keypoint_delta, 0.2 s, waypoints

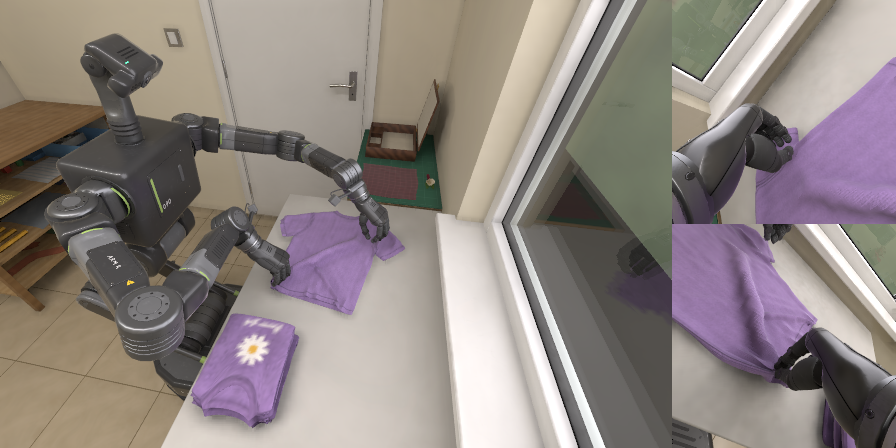R -167 707 573, -5 100 0, 99 5 -15, 0, tips 15 41 125, 21 51 126, 7 53 126, -12 47 122, -27 49 109. L 117 676 702, 0 100 0, -85 0 53, 5, tips 16 -39 122, 21 -58 124, 4 -60 125, -12 -62 122, -28 -64 109. Base. Camera 749, 1 66 75, 100 -1 0

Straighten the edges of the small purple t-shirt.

R500500500t507545471i497473485m498485492r500501500l500501500 L485499456494501507507501494t500507502i500496501m500498500r500500500l500500500 B500500500
